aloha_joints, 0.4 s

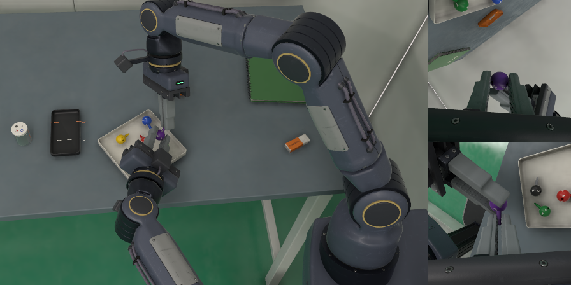R joints 11 30 -38 73 24 90 108, 437 -421 157, -1 50 -86, 42 -78 -46, 4. L joints -19 91 59 48 -6 41 -117, 457 -396 142, -25 -93 -27, 72 -37 59, 22. Torso joints 502. Camera 506 208 1091, -14 -52 -84, -99 13 9
[-0.335, 1.593, 1.029, 0.832, -0.110, 0.708, -2.048, 0.20, 0.192, 0.523, -0.656, 1.277, 0.427, 1.577, 1.883, 0.04, 0.502]

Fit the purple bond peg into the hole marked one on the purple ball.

[-0.335, 1.593, 1.028, 0.830, -0.110, 0.708, -2.046, 0.34, 0.192, 0.523, -0.656, 1.275, 0.426, 1.578, 1.883, 0.00, 0.502]
